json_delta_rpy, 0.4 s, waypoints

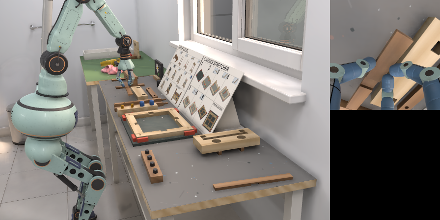R 348 101 69, 1 0 -100, 100 0 1, 18, tips 0 -24 146, 9 11 142, -9 10 143. Base. Camera 46 -1919 585, 24 92 -32, 96 -26 -5

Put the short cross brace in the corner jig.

{"arm": {"position": {"x": -0.5, "y": -6.7, "z": 4.0}, "rotation": {"roll": -0.1, "pitch": 0.1, "yaw": 0.0}, "grip": 0.02, "thumb": {"thumb_x": 0.0, "thumb_y": 13.5, "thumb_z": -5.8}, "index": {"index_x": -3.6, "index_y": -7.2, "index_z": -3.1}, "middle": {"middle_x": 3.9, "middle_y": -7.8, "middle_z": -3.5}}, "base": {"forward": 0.0, "left": 0.4, "turn_left": 0.0}}
